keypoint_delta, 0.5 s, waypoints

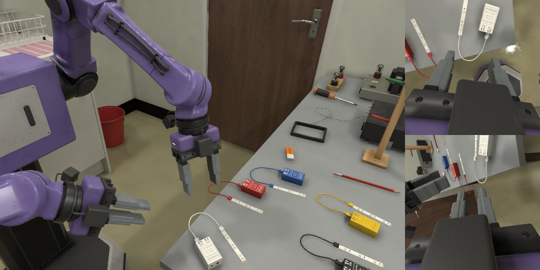R -123 432 384, 78 53 33, -37 82 -44, 20. L 1 421 459, 14 96 -24, -86 -1 -52, 58. Camera 558, 0 54 84, 100 -1 0

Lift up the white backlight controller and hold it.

R484551483523432492539442505 L504568434500495490506495479
